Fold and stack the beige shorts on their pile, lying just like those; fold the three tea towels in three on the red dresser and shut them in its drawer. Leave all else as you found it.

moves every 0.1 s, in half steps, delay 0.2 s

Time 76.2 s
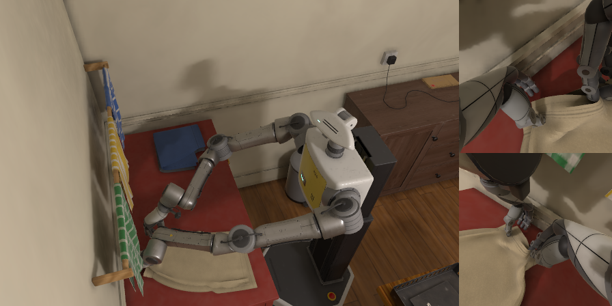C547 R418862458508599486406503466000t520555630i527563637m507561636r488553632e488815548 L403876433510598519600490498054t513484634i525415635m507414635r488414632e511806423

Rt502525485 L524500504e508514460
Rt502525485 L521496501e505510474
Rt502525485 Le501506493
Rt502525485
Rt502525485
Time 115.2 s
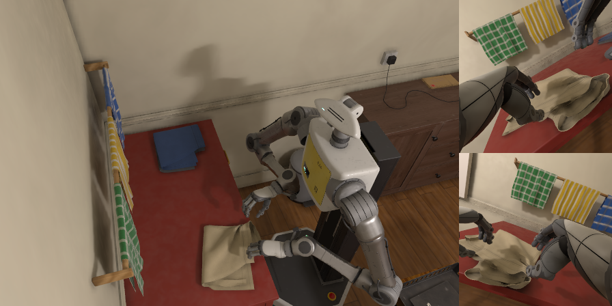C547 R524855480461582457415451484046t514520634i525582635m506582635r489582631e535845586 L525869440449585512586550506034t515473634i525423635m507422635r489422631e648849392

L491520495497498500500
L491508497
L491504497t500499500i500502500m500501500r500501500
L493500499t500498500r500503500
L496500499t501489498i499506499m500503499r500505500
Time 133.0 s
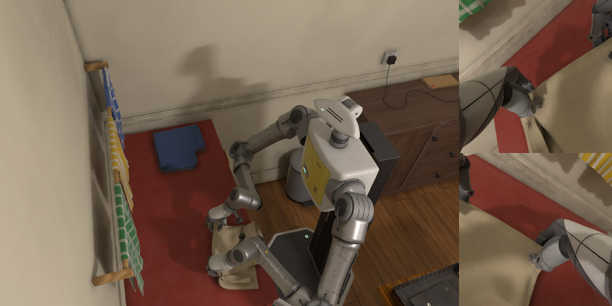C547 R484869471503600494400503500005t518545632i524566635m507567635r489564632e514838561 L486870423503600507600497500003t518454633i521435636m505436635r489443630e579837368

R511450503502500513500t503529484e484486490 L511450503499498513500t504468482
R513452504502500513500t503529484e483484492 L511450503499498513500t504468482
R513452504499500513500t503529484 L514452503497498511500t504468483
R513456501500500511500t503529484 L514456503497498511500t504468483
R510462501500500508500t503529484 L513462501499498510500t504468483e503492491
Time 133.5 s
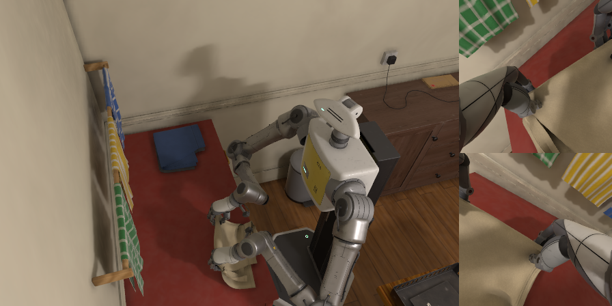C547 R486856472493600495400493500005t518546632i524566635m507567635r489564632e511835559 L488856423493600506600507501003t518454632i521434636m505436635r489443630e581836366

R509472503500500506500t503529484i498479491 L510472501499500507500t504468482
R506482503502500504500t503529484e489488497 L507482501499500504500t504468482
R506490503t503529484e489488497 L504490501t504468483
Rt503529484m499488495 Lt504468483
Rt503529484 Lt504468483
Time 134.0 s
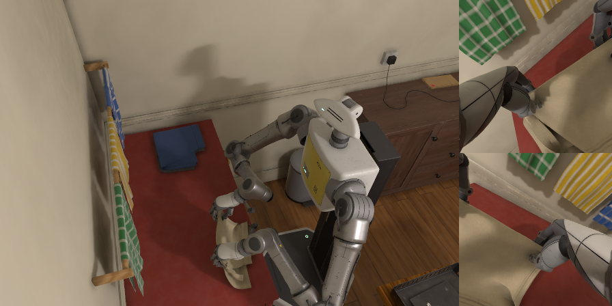C547 R488849472486599495401486499005t518546632i526566635m507567635r489564632e508833556 L490849423486599505599514502003t518454632i521434636m505436635r489443630e582834364

Rt503529484 Lt504468482
Rt503529485 Lt504468482
Rt503529485 Lt504468482
R499494501499500501500t503529485r500496499 L500494503t504468483
R497490500499500504500t503529484m500487495e485482505 L499490501500500503500t504468483
R496484502499498507500t503529484e469464506 L496484502500500506500t504468482
R493476502500498508500t503530485e463454506 L493478499500500508500t504468482
R487468502499498510500t503530484e462448505 L489468500502500513500t504468482
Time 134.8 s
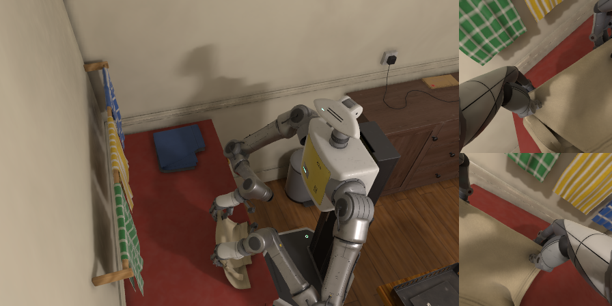C547 R487848471485599495401485500005t518546632i526566635m506567635r488564632e506831556 L490848423485599505599515502003t518454633i521434636m505436635r489443630e582834364

R484460502499498513500t503530484e460442504 L484460502502500516500t504468483
R480456503500498517500t503530484i496479491e465446505 L483456503500500517500t504468483
R476452508499498518500t503530484e475456506 L480454506502500518500t504468483
R476452510499498518500t503530484e480464512 L482454510502500518500t504468483
R476454510499498518500t503530484i497478491e483468514 L483454512502500518500t504468483
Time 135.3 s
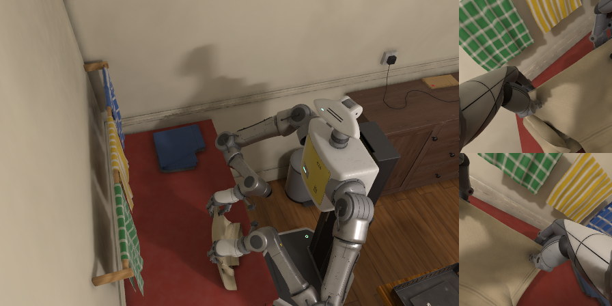C547 R483839471474596494404473498005t518546632i526566635m507567636r488564632e497818557 L486839423474596506597526502003t518454632i521434636m505436635r489443630e581833364

R473456513498496517500t503530484e486468523 L483454514502498518500t504468483
R472456520499494516500t503530484e489466534 L482456519502498516500t504468483
R471456527499494513500t503530484e492464543 L481456526502498513500t504468483
R470458532499494513500t503530484e494462550 L479456533502498513500t504468483
R468462536499492513500t503530484 L481462537502498513500t504468483
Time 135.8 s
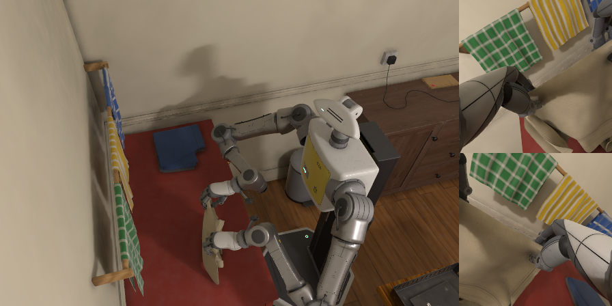C547 R475827474459591492409458495004t518546632i525566635m507567636r488564632e492808562 L480827426459591507591541504003t518454633i521434636m505436635r489443630e576834367

R468466539499492513500t503530484 L482466539503498514500t504468482
R471472542497492511500t503530484 L485474541502496513500t504468482
R474480542497492509500t503530484 L488482544502496510500t504468483
R473488543499492504500t503530484e520470566 L490486545503496506500t504469483
R473490543500492503500t503530484e521466570 L490488545503496503500t504469483
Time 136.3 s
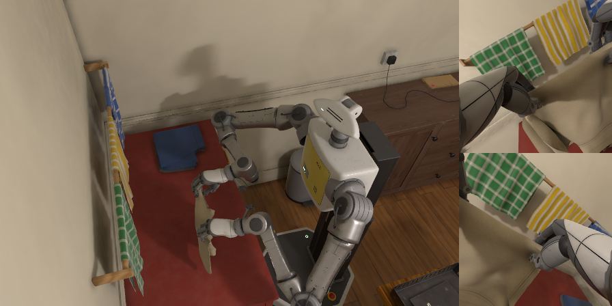C547 R465818483450586488415449490004t518546632i525566635m507567636r488564632e493800577 L473818436449586508586551507002t518454633i521434636m505436635r489443630e566837375

R473490546499490501500t503530484e528466574 L491490547501496501500t504469483
R474492547499490501500t503530484e533466573 L491492550501496501500t504468483
R474492550499490501500t503530484e535462570 L491492553503496500500t504468483
R474494550500490500500t503530484 L491494555503496500500t504468483
R476494551500490500500t503530484 L491494555503496500500t504469482e463498550
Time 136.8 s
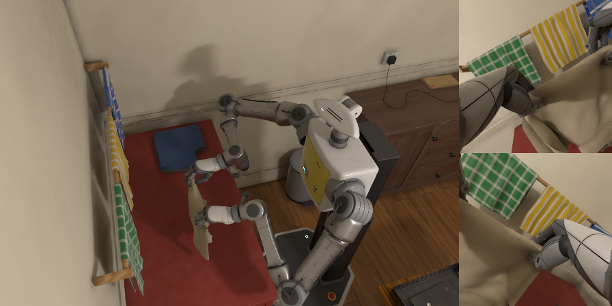C547 R457815495449584483417447483004t518546632i525566635m507567636r488564632e499791596 L470815448446584508584553511003t518454633i521434636m505436635r489443630e556839387

R478494549500490500500t503530484 L493494551501496501500t504468482e467496546
R482496541500492500500t503530484 L495496545501496501500t504468482e474498542
R487496534499494501500t503530484 L498498537t504469483
R491496524499494501500t503530484 L499496524501498501500t504469483
R495498517t503530484 L500498517t504469483
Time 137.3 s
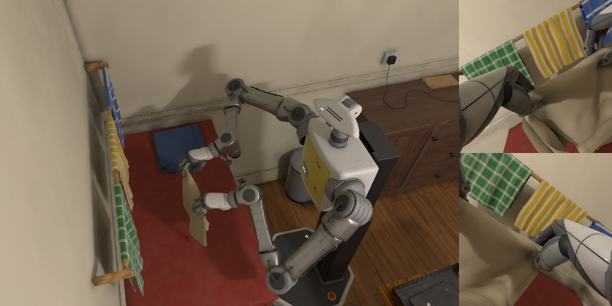C547 R450815508451585479419447476004t518546632i525566635m507567636r488564632e510782612 L467815463446584507584553515002t518453633i521434636m505436635r489443630e547839400

R499496507t503530484 L502498510t504469483
R501496501t503530484 Lt504469483
Rt503530484 Lt504469483
Rt503530484 Lt504469483
Rt503530484 Lt504469483
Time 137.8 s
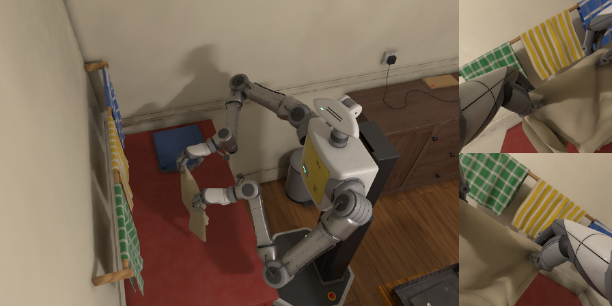C547 R448814512451584477419447474004t518546632i525566635m507567636r488564632e513779616 L466815467446584507583553516003t518454633i521434636m505436635r489443630e545840405

Rt503530484 Lt504469483
Rt503530484 Lt504469483
R504498496t503530484 L504496496t504469483
Rt503530484 Lt504469483
Rt503530484 Lt504469483
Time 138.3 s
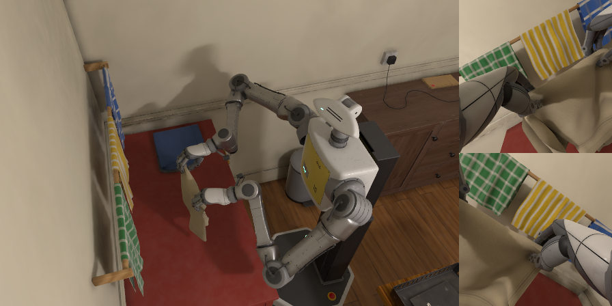C547 R448815512451584477419447474004t518546632i525566635m507567636r488564632e514779616 L466815467446584507583553516003t518454633i521434636m505436635r489443630e545840405

Rt503530484 Lt504469483
Rt503530484 Lt504469483
Rt503530484 Lt504469483
Rt503530484 Lt504469483
Rt503530484 Lt504469483
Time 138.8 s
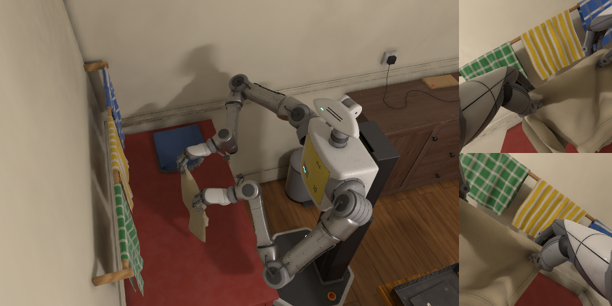C547 R448815512451584477419447474004t518546632i525566635m507567636r488564632e513780616 L466815467446584507583553516003t518454633i521434636m505436635r489443630e545840404

Rt503530484 Lt504469483
Rt503530484 Lt504469483
Rt503530484 Lt504469483
Rt503530484 Lt504469483
Rt503530484 Lt504469483
Rt503530484 Lt504469483
Rt503530484e506530500 Lt504469483
Rt503530484e513562498 Lt504469483
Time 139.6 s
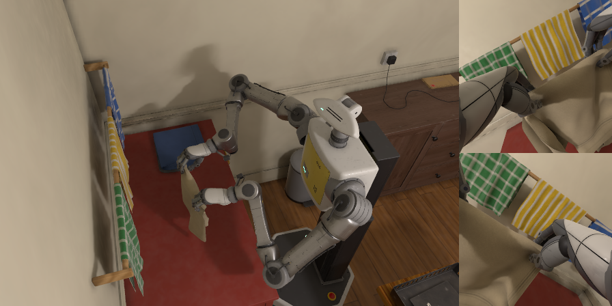C547 R448815512451584477419447474004t518546632i525566635m507567636r488564632e513780616 L466815467446584507583553516003t518454633i521434636m505436635r489443630e545840404

Rt503530484e517582494 Lt504469483
Rt503530484e518590487 Lt504469483
Rt503530484e521598478 Lt504469483
Rt503530484e523600473 Lt504469483
Rt503530484e523600464 L503498497t504469483
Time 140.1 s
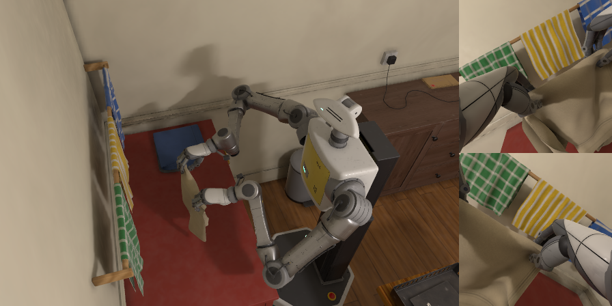C547 R448815512452585477419447474004t518546632i525566635m507567636r488564632e517795615 L466815467446584507583553516003t518454633i521434636m505436635r489443630e545840404

Rt503530484e525602454 Lt504469483
Rt503530484e526602444 Lt504469483
R503498500501500501500t503530484e520570456 Lt504469483
Rt503530484 Lt504469483
Rt503530484 Lt504469483
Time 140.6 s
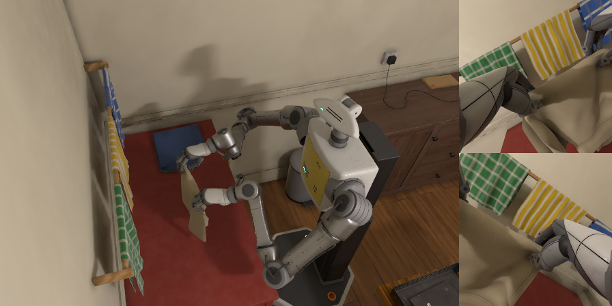C547 R448815512452585477419447474004t518546632i525566635m507567636r488564632e524821605 L466815467446584507583553516003t518454633i521434636m505436635r489443630e545840404

Rt503530484 Lt504469483
Rt503530484 Lt504469483
R503496497t503530484 Lt504469483
Rt503530484 Lt504469483
Rt503530484 Lt504469483
Rt503530484 Lt504469483
Rt503530484 Lt504469483 B500498498
Rt503530484 Lt504469483 B503491489
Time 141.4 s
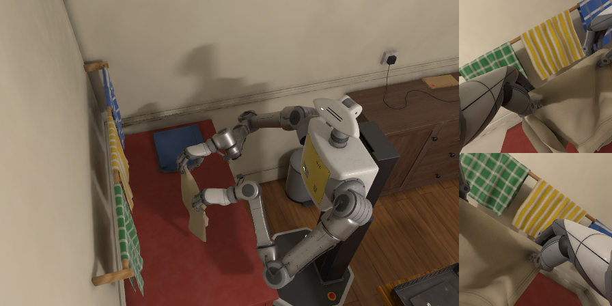C547 R448815512452584477420447474004t518546632i525566635m507567636r488564632e525825603 L466815467446584507583553516003t518454633i521434636m505436635r489443630e546840404

Rt503530484 Lt504469483 B507478473
Rt503530484 Lt504469483 B511464457
Rt503530484 L497500514499498499500t504469483 B513453444
Rt503530484 Lt504469483 B514447436
Rt503530484 Lt504469483 B515444432
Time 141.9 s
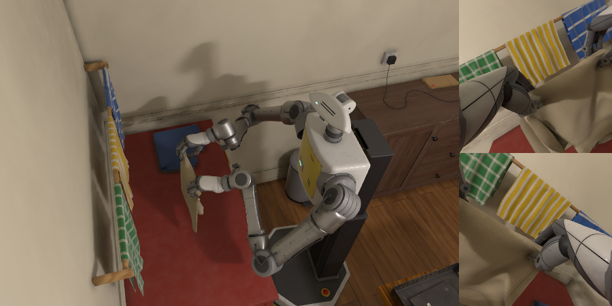C547 R445814536449585483417447481004t518546632i525566635m507567636r488564632e529825617 L459815490446583513584553508003t518454633i521434636m505436635r489443630e535840418

Rt503530484 Lt504469483 B514445434
Rt503530484 Lt504469483m501512495 B513450439
Rt503530484 Lt504469483 B511459450
Rt503530484 Lt504469483 B508472465
Rt503530484 Lt504468483 B504486482
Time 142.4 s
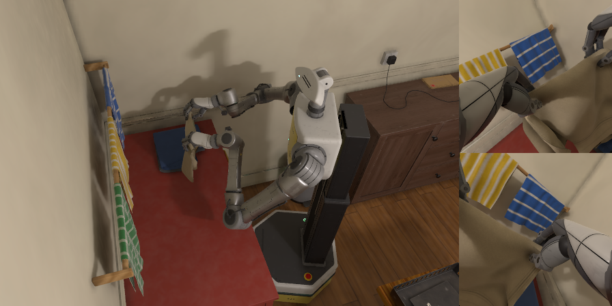C547 R449815603447584494415447502004t518546632i525566635m507567636r488564632e549825660 L451815555451584524584552488003t518453632i521434636m506436635r489443630e507840466

Rt503530484 Lt504468483
Rt503530484 Lt504468483
Rt503530484 Lt504468483
Rt503530484 Lt504468482
Rt503530484 Lt504468482
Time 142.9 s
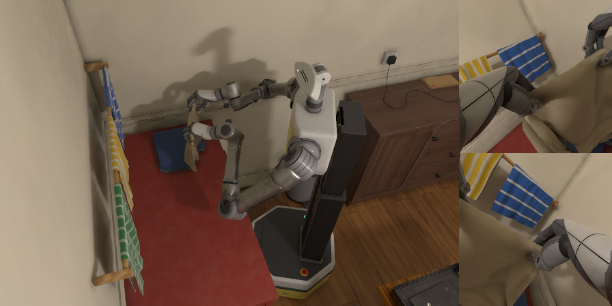C547 R451814614446584497416447505004t518546632i525565635m507567636r488564632e556825671 L451814565452584527584553485003t518454633i521434636m507436635r489443630e502840479

Rt503530484 Lt504468482
Rt503530484 Lt504468482
Rt503530484 Lt504468482
Rt503530484 Lt504468482
Rt503530484 Lt504468482
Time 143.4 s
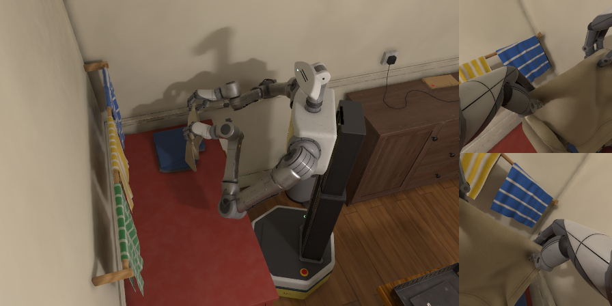C547 R451815615447584497416447505004t518546632i525565635m507567636r488564632e556825671 L451815566452584526584553485003t518454633i521434636m507436635r489443630e502840480

Rt503530484 Lt504468482
Rt503530484 Lt504468482
Rt503530484 Lt504468482
Rt503530484 Lt504468482
Rt503530484 Lt504468482
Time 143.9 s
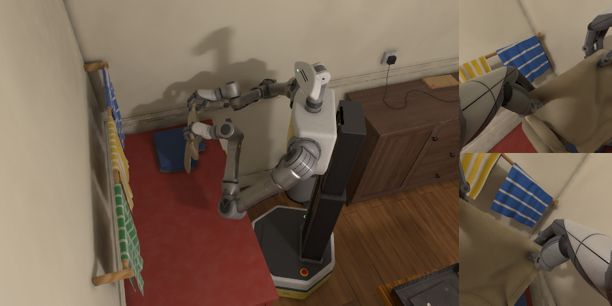C547 R451815615447584497416447505004t518546632i525565635m507567636r488564632e556825671 L451815567452584526584553485003t518454633i521434636m507436635r489443630e502840480

Rt503530484 Lt504468482
Rt503530484 Lt504468482
Rt503530484 Lt504468482
Rt503530484 Lt504468482
Rt503530484 Lt504468482
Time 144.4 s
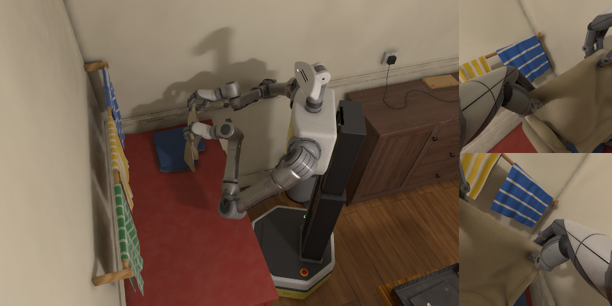C547 R451815615447584497416447505004t518546632i525565635m507567636r488564632e556825671 L451815566452584526584553485003t518454633i521434636m507436635r489443630e502840479

Rt503530484 Lt504468482
Rt503530484 Lt504468482
Rt503530484 Lt504468482
Rt503530484 Lt504468482
Rt503530484 Lt504468482
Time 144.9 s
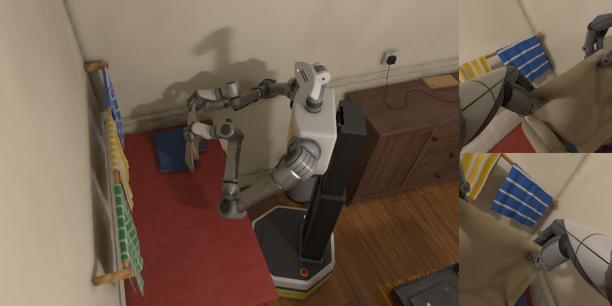C547 R451815615447584497416447505004t518546632i525565635m507567636r488564632e556825671 L451815566452584526584553485003t518454633i521434636m507436635r489443630e502840479

Rt503530484 Lt504468482
Rt503530484 Lt504468482
Rt503530484 Lt504468482
Rt503530484 Lt504468482
Rt503530484 Lt504468482
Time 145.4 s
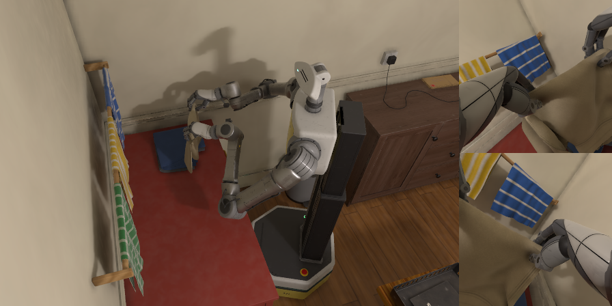C547 R451815615447584497416447505004t518546632i525565635m507567636r488564632e556825671 L451815566452584526584553485003t518454633i521434636m507436635r489443630e502840479

Rt503530484 Lt504468482
Rt503530484 Lt504468482
Rt503530484 Lt504468482
Rt503530484 Lt504468482
Rt503530484 Lt504468482
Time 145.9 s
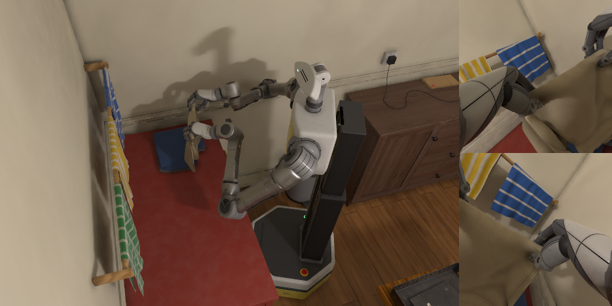C547 R451815615447584497416447505004t518546632i525565635m507567636r488564632e556825671 L451815566452584526584553485003t518454633i521434636m507436635r489443630e502840479

Rt503530484 Lt504468482
Rt503530484 Lt504468482
Rt503530484 Lt504468482
Rt503530484 Lt504468482
Rt503530484 Lt504468482
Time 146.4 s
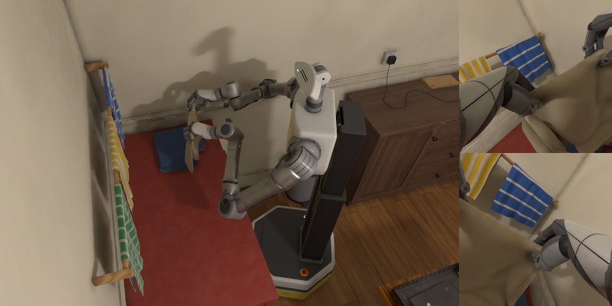C547 R451815615447584497416447505004t518546632i525565635m507567636r488564632e556825671 L451815566452584526584553485003t518454633i521434636m507436635r489443630e502840479

Rt503530484 Lt504468482
Rt503530484 Lt504468482
Rt503530484e498528476 Lt504468482
Rt503530484e498554453 Lt504468482
Rt503530484e496564441 Lt504468482
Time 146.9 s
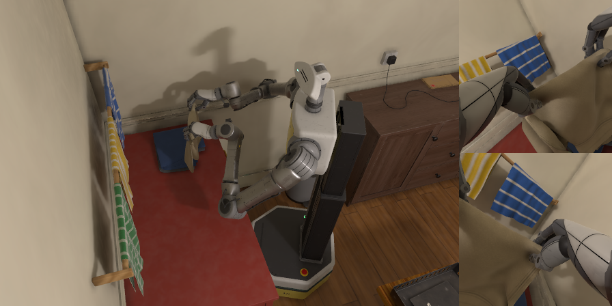C547 R451814615447584497416447505004t518546632i525565635m507567636r488564632e556825671 L451815566452584526584553485003t518454633i521434636m507436635r489443630e502840479

Rt503530484e493560435 Lt504468482
Rt503530484e492556434 Lt504468482
Rt503530484e493534455 Lt504468482
Rt503530484 Lt504468482
Rt503530484 Lt504468482
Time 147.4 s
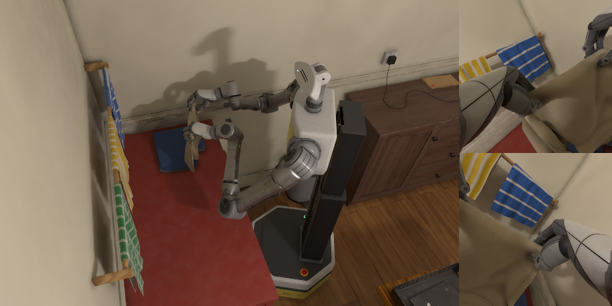C547 R451815615447585496415447505004t518546632i525565635m507567636r488564632e556840656 L451815566452584526584553485003t518454633i521434636m507436635r489443630e502840480

Rt503530484 Lt504468482
Rt503530484 Lt504468482
Rt503530484 Lt504468482
Rt503530484 Lt504468482
Rt503530484 Lt504468482
R503498500t503530484 L503498500t504468482
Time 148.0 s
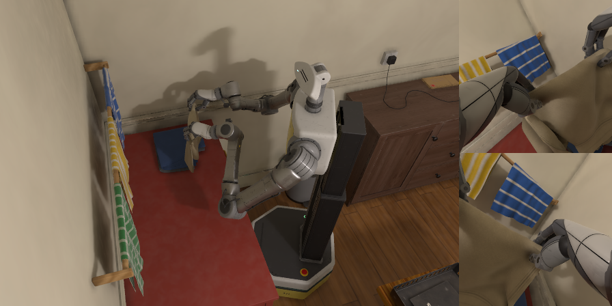C547 R451815615447584497416447505004t518546632i525565635m507567636r488564632e555841654 L451815566452584526584553485003t518454633i521434636m507436635r489443630e502840480

R503498503t503530484 L504498504500498500500t504468482
R503496511501498501500t503530484 L509498511t504468482
R505496521503494500500t503530484 L512498520500496500500t504468482
R505498530503492500500t503530484 L516498529500494500500t504468482
R504500540503492500500t503530484 L518498539501492501500t504468482
R502502544503490500500t503530484 L518502545500490500500t504468482
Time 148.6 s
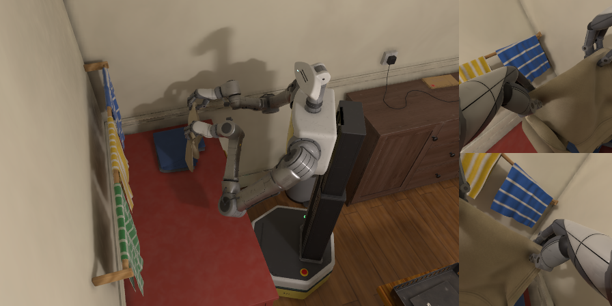C547 R451815617447585497415447503004t518546632i525565635m507567636r488564632e557840657 L452815569452584526584552486003t518454633i521434636m507436635r489443630e502840483

R501500545504490501500t503530484 L519502546500488500500t504468482e503492558
R497502544504490501500t503530484 L517502546500488500500t504468482e503490555
R492504543504488501500t503530484 L512502545503490500500t504468482e505492555
R491506544503488500500t503530484 L512506545501490499500t504468482e508492555
R490508543501488499500t503530484 L512508545500488500500t504468482e504488551
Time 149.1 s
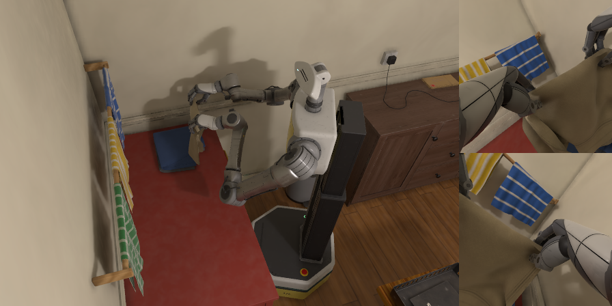C547 R451816629447585495416447494004t518546632i525566635m507567636r488564632e565834666 L456816581450584521585552495003t518454633i521434636m507436635r489443630e503839498

R490510540501490499500t503530484 L511510544500490500500t504468482e492478543
R491510533501492499500t503530484 L506512537500492497500t504468482e482472530
R493506524500494500500t503530484 L503510525500494497500t504468482e481472520
R495502514500494500500t503530484 L503504514501496499500t504468482e483478512
R499502507t503530484 L504500507t504468482e487484507
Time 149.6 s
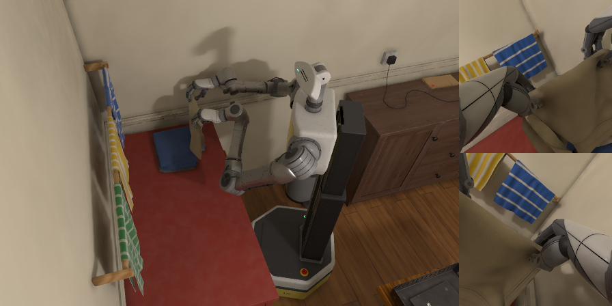C547 R448819641449586491416448484004t518546632i525566635m507567636r488563632e570825675 L458819593449584516586551503003t518454633i521434636m507436635r489443630e502834510

R500498503t503530484 L501498501500498500500t504468482e493490504
Rt503530484 L501498499t504468482
Rt503530484 Lt504468482
Rt503530484 Lt504468482
Rt503530484 Lt504468482
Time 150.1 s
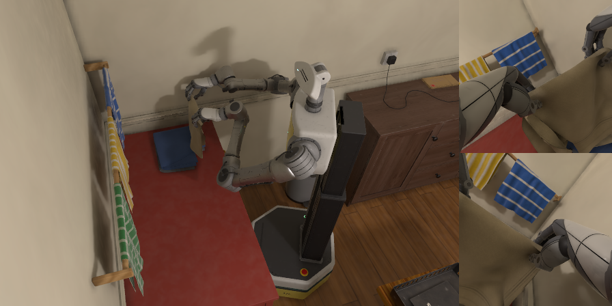C547 R447820643450586489416448482004t518546632i525566635m507567636r488563632e571823677 L458820596449585514586551505003t518454633i521434636m507436635r489443630e500831512

Rt503530484 Lt504468482
Rt503530484 Lt504468482
Rt503530484 Lt504468482
Rt503530484 Lt504468482
Rt503530484 Lt504468482
